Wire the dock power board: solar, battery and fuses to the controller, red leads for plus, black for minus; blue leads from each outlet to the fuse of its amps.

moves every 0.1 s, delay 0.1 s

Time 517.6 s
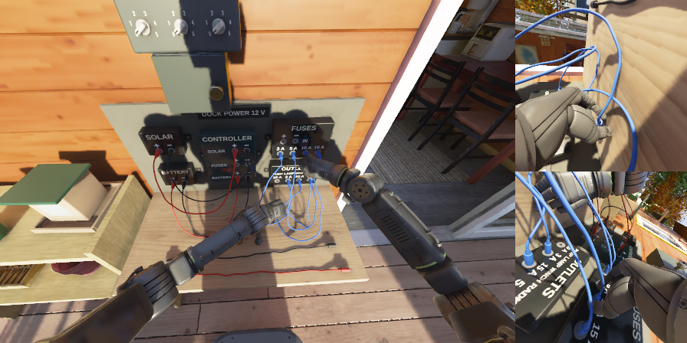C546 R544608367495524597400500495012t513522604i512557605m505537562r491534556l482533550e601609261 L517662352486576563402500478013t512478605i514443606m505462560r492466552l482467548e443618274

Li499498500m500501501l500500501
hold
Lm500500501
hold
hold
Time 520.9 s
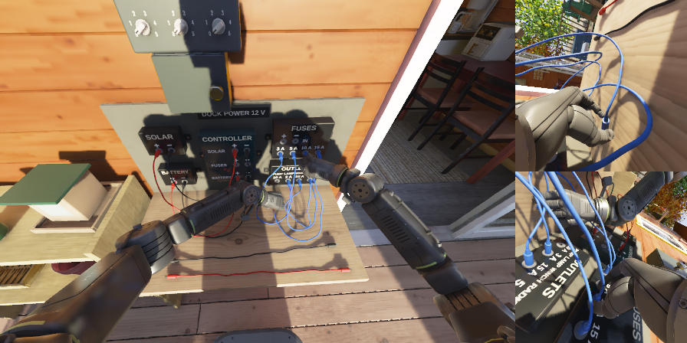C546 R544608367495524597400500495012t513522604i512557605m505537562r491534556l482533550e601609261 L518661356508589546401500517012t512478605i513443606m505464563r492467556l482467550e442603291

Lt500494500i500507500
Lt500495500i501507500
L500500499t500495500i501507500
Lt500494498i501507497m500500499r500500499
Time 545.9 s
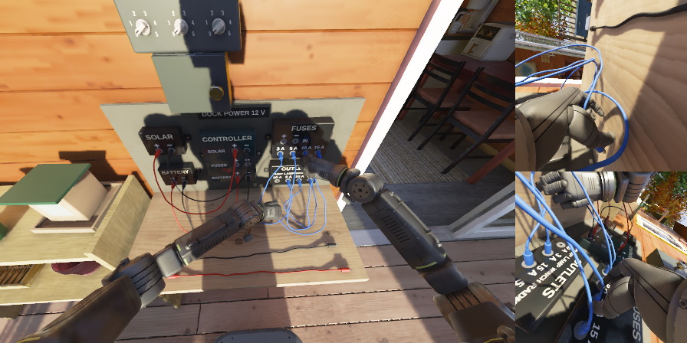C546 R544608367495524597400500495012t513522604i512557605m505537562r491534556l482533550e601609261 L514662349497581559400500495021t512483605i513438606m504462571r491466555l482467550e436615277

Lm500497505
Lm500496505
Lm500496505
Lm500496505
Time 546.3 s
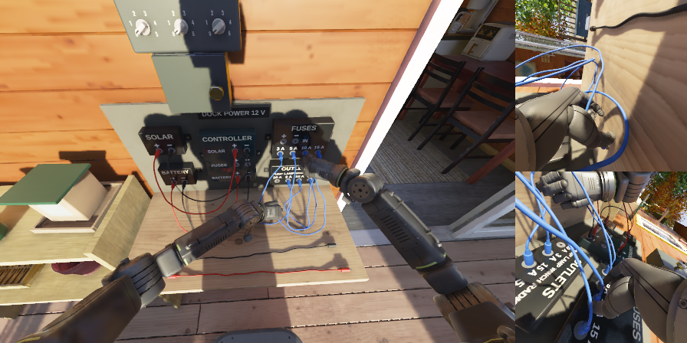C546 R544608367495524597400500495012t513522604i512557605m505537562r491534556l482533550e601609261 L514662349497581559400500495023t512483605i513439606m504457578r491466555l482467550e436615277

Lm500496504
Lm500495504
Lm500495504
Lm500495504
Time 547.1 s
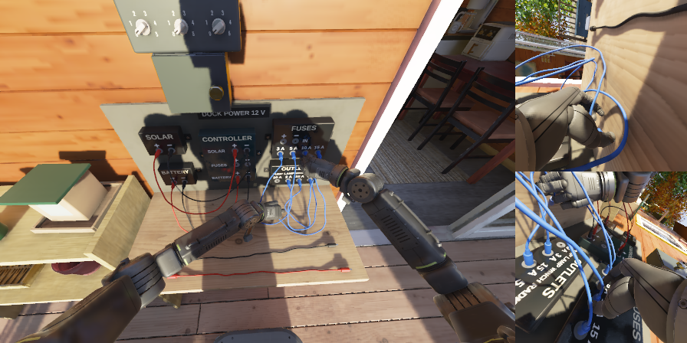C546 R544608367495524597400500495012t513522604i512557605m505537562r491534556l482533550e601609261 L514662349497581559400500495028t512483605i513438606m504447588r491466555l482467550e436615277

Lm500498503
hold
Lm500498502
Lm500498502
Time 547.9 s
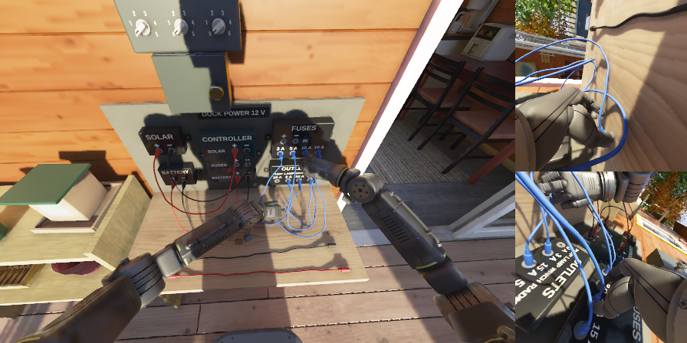C546 R544608367495524597400500495012t513522604i512557605m505537562r491534556l482533550e601609261 L514662349497581559400500495027t513482605i513440606m503445592r491466555l482467550e436615277

L500499499511490502500t500498499i500503499r500500501l501500500
L499498499514487503500t501493498i501508498r500500499l500500499
L499498499517484504500t501488497i502512496m500500497r500500498l500500498
L498497499518482504500t501484496i502515495m500500497
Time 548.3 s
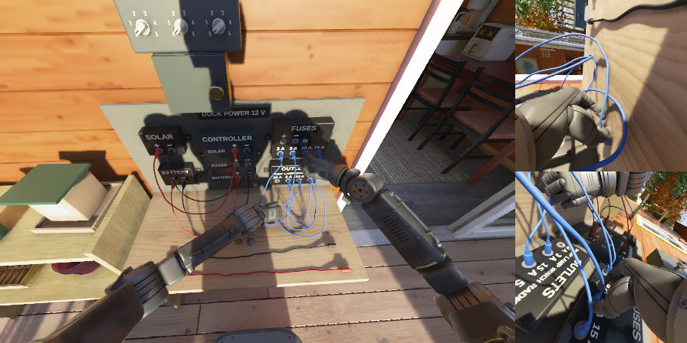C546 R544608367495524597400500495012t513522604i512557605m505537562r491534556l482533550e601609261 L514661350489574566401499485004t513473603i514450603m505464563r491466555l482467549e440620270

L499497499519482505500t499507503i498490503m501500500r500500501l500500501
L498498499519482505500t499512503m500500501
L498499499517484505500e532513470
L499499498514487504500r500500501
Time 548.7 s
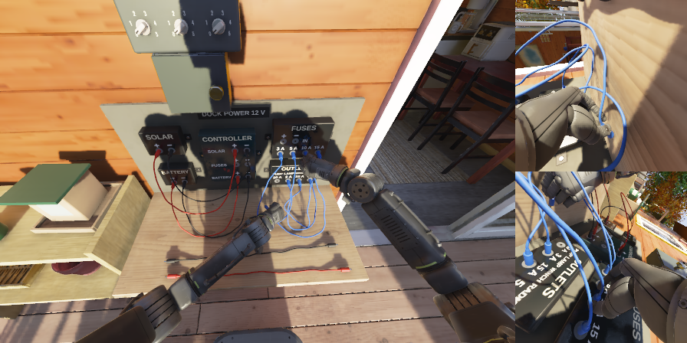C546 R544608367495524597400500495012t513522604i512557605m505537562r491534556l482533550e601609261 L514660350475562574405499469005t513473604i513448605m505463562r491466554l482467549e447625262

hold
hold
hold
L499499499501499500500
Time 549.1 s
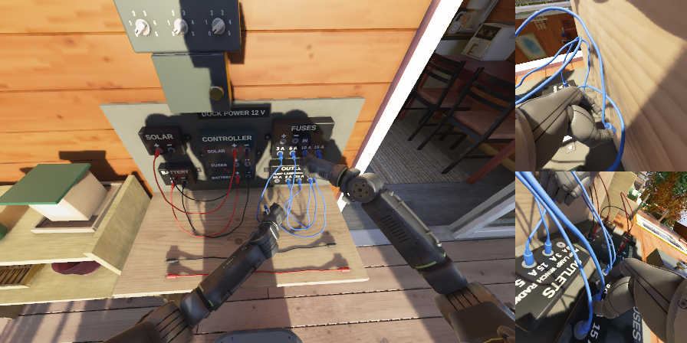C546 R544608367495524597400500495012t513522604i512557605m505537562r491534556l482533550e601609262 L513660350465552578409500459012t513478604i513444606m505463562r491466555l482467550e453627256

hold
hold
hold
L497500498502505501500t500498500i500503500
L495500497503509501500t500497500i500504499
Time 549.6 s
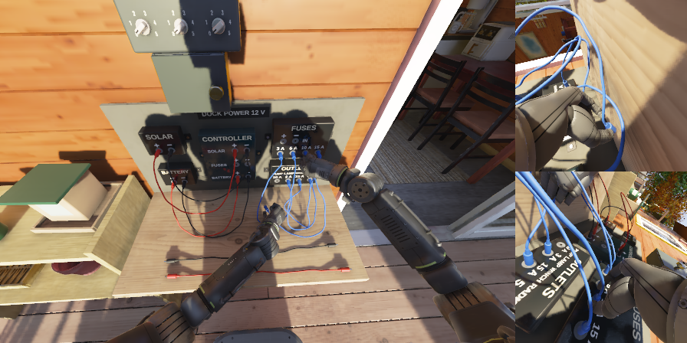C546 R544608367495524597400500495012t513522604i512557605m505537562r491534556l482533550e601609262 L513660350464552578409500458012t513478604i513444606m505463562r491466555l482467550e454627256

L495500497503509501500t500490498i501511497m500500499r500500499l501500499
Lt500499500i500501500m500500501r500499500l501500500
Lt500495499i501506499m500500499r500500499
Lt500502501i500496501m500500501r500500501
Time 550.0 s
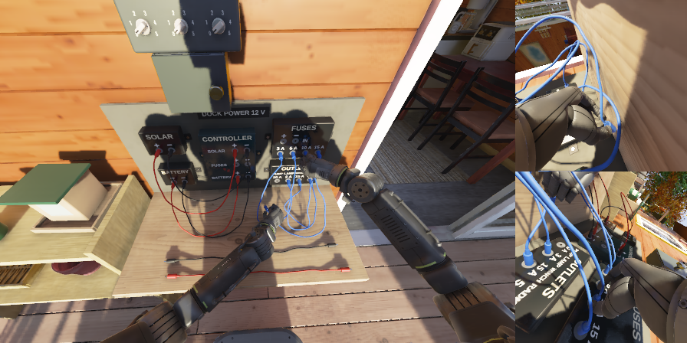C546 R544608367495524597400500495012t513522604i512557605m505537562r491534556l482533550e601609262 L512660350470549582406500465002t513472603i513451604m505463562r492466555l482467549e450628256

hold
Li499496501
hold
hold
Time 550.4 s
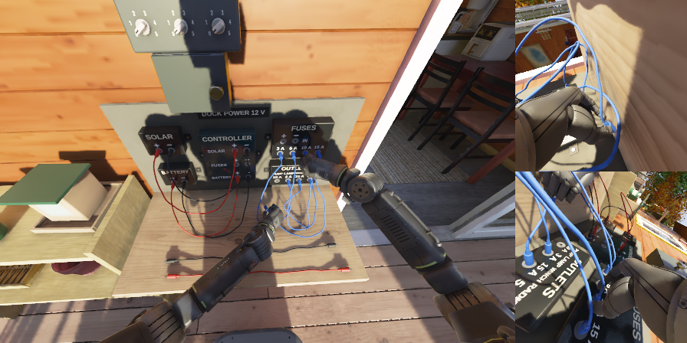C546 R544608367495524597400500495012t513522604i512557605m505537562r491534556l482533550e601609262 L512660350471549582406500466006t513474604i513447605m505463563r492466556l482467550e449628256

Lt500498500i500502500
L498500498t500495500i501505500
hold
Lt500496500i501505500
L499499499t500496500i500505500
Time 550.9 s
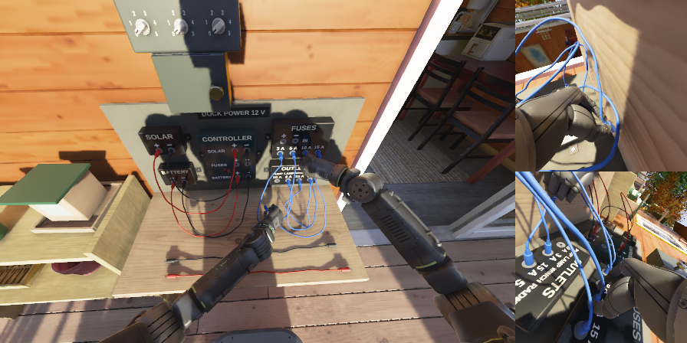C546 R544608367495524597400500495012t513522604i512557605m505537562r491534556l482533550e601609262 L512660350471549582406500466000t513470604i514452605m505463563r492466556l482467550e449628256

Lt500499500i500502500
Lt501494498i501506497m500500499r500500499
Lt501486495i502515494m500500497r500500497l500500498
Lt502482493i503518492
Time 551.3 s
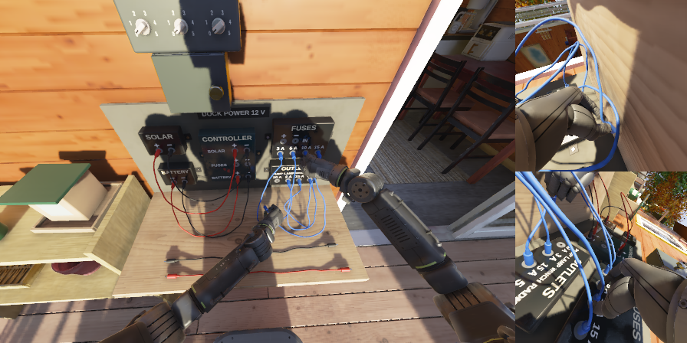C546 R544608367495524597400500495012t513522604i512557605m505537562r491534556l482533550e601609262 L512660350471549582406500466000t513469604i514454605m505463562r492466555l482467550e449628256

Lm500500497
Li503517493m500500497r500500498l501500498
Lr500500498
Lm500500498
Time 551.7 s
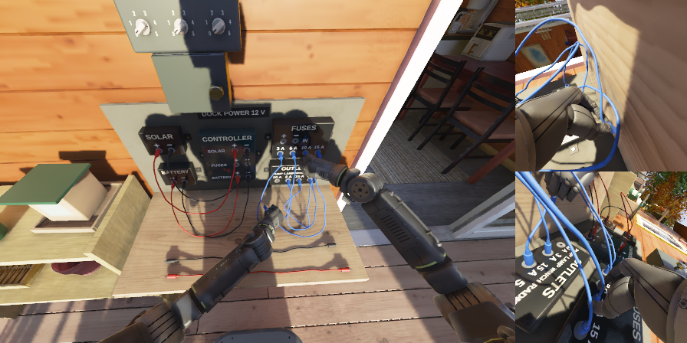C546 R544608367495524597400500495012t513522604i512557605m505537562r491534556l482533550e601609262 L512660350471549582406500466000t513468604i515455606m505463558r492466552l483467547e449628256

Lt501488496i501511495m500500501
Lt500498499i499501499m500500503r500500502l500500501
Lt500504500i499494500m500500505r500499503
Lt500506500i498494500
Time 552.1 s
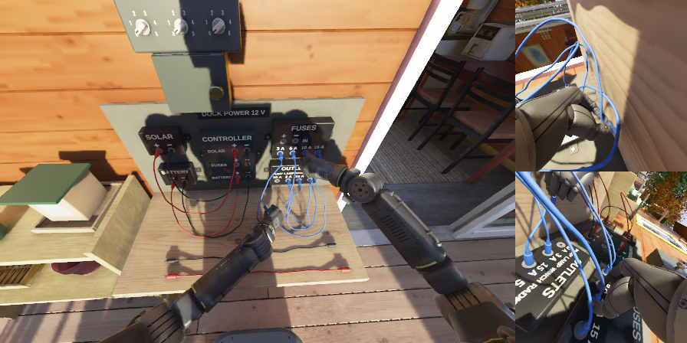C546 R544608367495524597400500495012t513522604i512557605m505537562r491534556l482533550e601609262 L512660350471549582406500466000t512469604i514453606m505463559r492467552l483467547e449628256

Li498494500r500500502l500500501
Li499497500l500500501
Lt500501500i500499500r500500501l500500501
Ll500500502
L499499500
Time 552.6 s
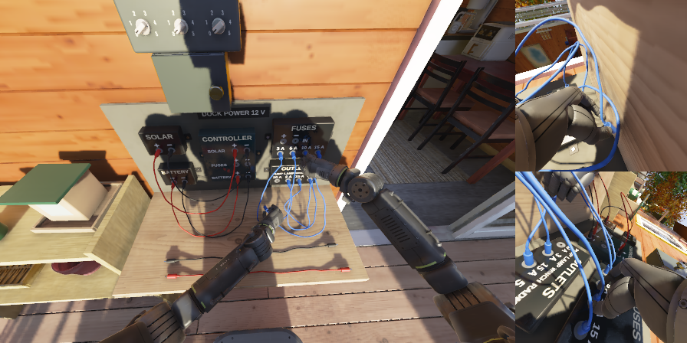C546 R544608367495524597400500495012t513522604i512557605m505537562r491534556l482533550e601609262 L512660350471549582406500466006t512474604i513448605m505463562r492466555l482467549e449628256

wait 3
L499499500
L498499501
hold
hold
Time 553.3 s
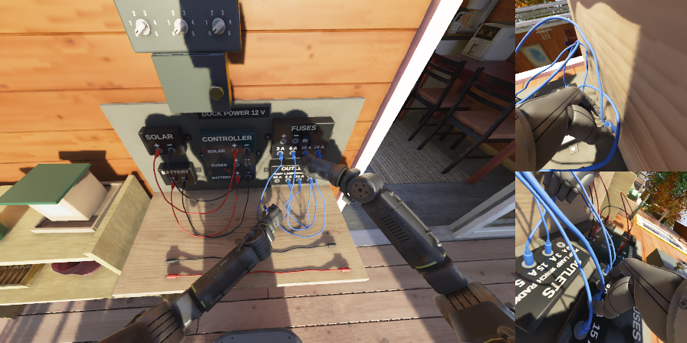C546 R544608367495524597400500495012t513522604i512557605m505537562r491534556l482533550e601609262 L512660350471549582406500466006t512474604i513448605m505463562r492466555l482467550e449627256

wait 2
Lt500495500i500505500
hold
Lt500495500i500506500
Lt500496500i501506500
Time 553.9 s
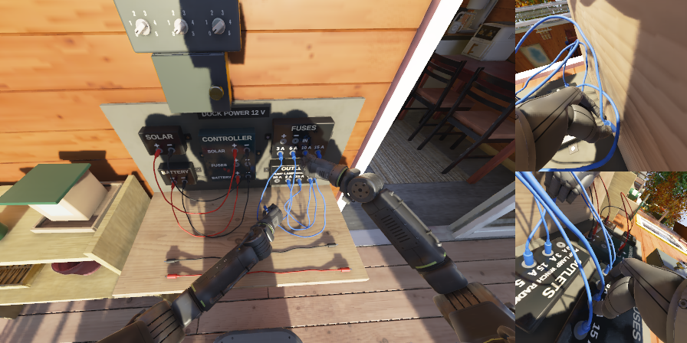C546 R544608367495524597400500495012t513522604i512557605m505537562r491534556l482533550e601609262 L512660350471549582406500466001t512471604i513451606m505463562r492466555l482467550e449627256

Lt500498500i500503500
Lt501494498i501507497
Lt502488495i503513494m500500497r500500498l500500498
Lt502482493i503517492l501500498
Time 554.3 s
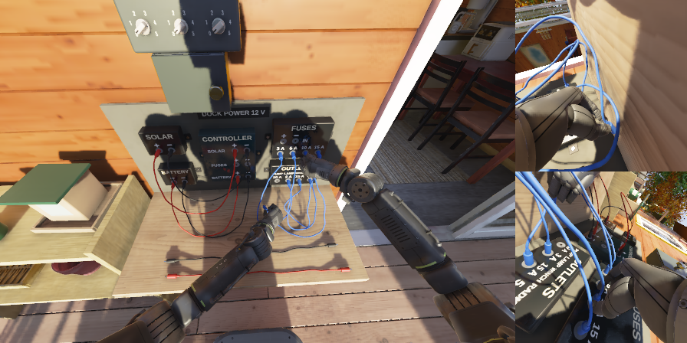C546 R544608367495524597400500495012t513522604i512557605m505537562r491534556l482533550e601609262 L512660350471549582406500466000t512470605i514455606m505463562r492466555l482467550e449627256

Lt502483494i503516493r500500497
Lt501489497i500511496m500500497l501500498
Lt502494498i500505498r500500498
Lm500500497r500500498l500500498
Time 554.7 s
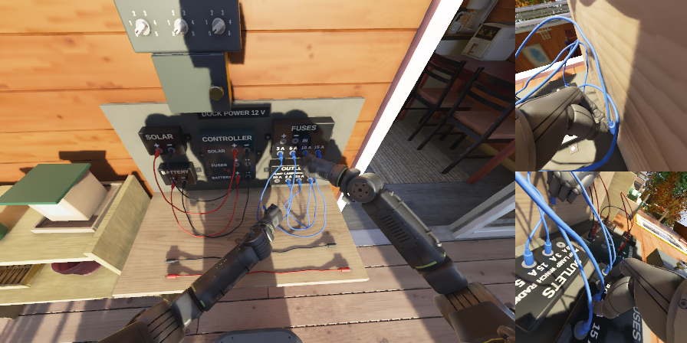C546 R544608367495524597400500495012t513522604i512557605m505537562r491534556l482533550e601609262 L512660350471549582406500466000t511466603i514459605m505463559r492466552l483467548e449627256

Lt503493498m500500497r500500498l500500498
Lr500500498
Ll500499499
Lr500499499l500499499
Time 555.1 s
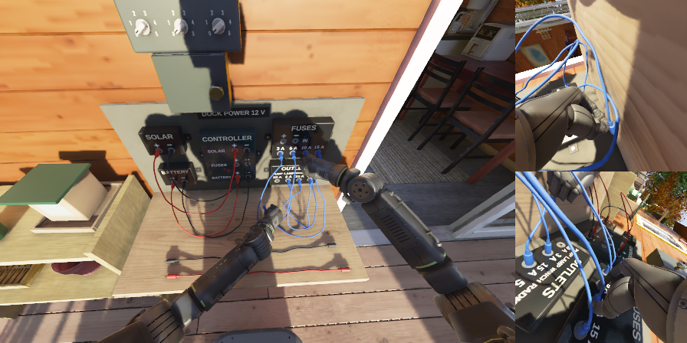C546 R544608367495524597400500495012t513522604i512557605m505537562r491534556l482533550e601609262 L512660350471549582406500466000t511466604i514458605m505463555r492466550l482467545e449627256

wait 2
Lt503496499i501504499
Lt502503500i499496500m500500503r500500502l500500502
Lt502510501i499488501m500501506r500501505l500501503
Lt502512501i499486500m500501506l500502503
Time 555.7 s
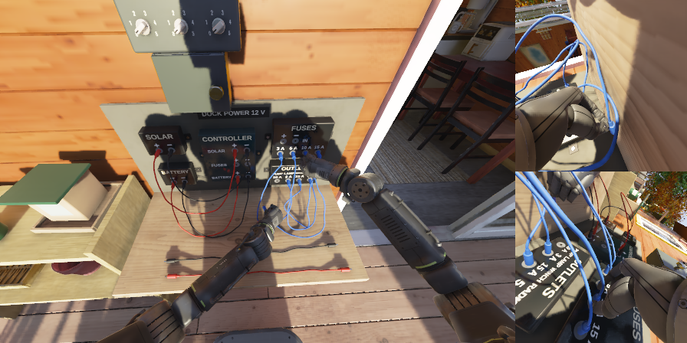C546 R544608367495524597400500495012t513522604i512557605m505537562r491534556l482533550e601609262 L512660350471549582406500466000t511466604i514457605m505463555r492465550l482466545e449627256

Lt501510500i499489500m500501503r499500504l500502503
Lt500507500m500500502r500500502l500501502
Lt500502500
Lm500499501r500500501l500499501
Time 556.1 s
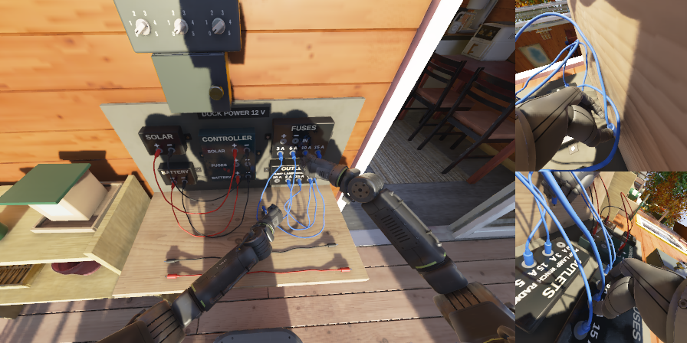C546 R544608367495524597400500495012t513522604i512557605m505537562r491534556l482533550e601609262 L512660350471549582406500466013t513479604i513444605m505464561r492466555l482468549e449627256

Lt500499500
hold
hold
L497499499499502499500
L495499500497503499500
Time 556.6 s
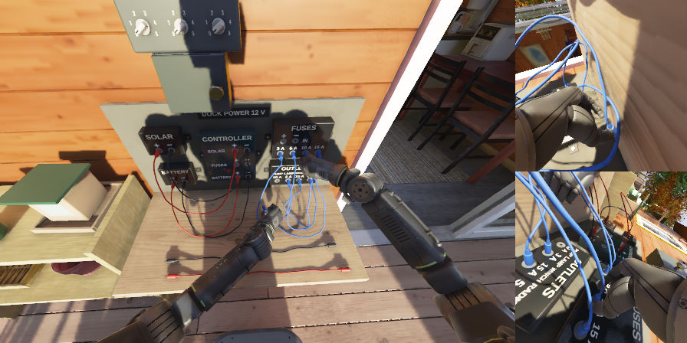C546 R544608367495524597400500495012t513522604i512557605m505537562r491534556l482533550e601609262 L512660350471549582406500466013t513478604i513443605m505463562r492466556l482467550e449627256

L493500500496504499500
L494501501
L494503502498502499500
L496503503
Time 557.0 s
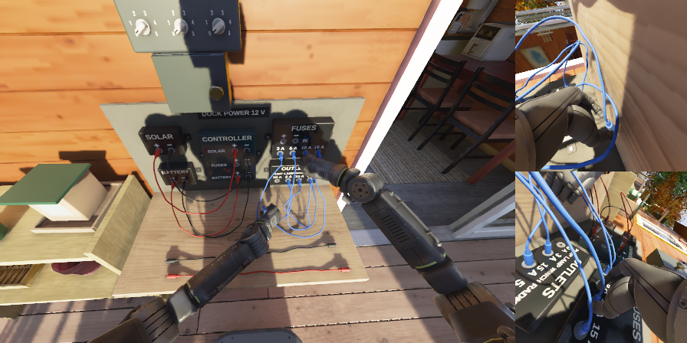C546 R544608367495524597400500495012t513522604i512557605m505537562r491534556l482533550e601609262 L510660350474552581405500469013t513478604i513443605m505463562r492466556l482467550e445627259

L497503502
hold
hold
hold
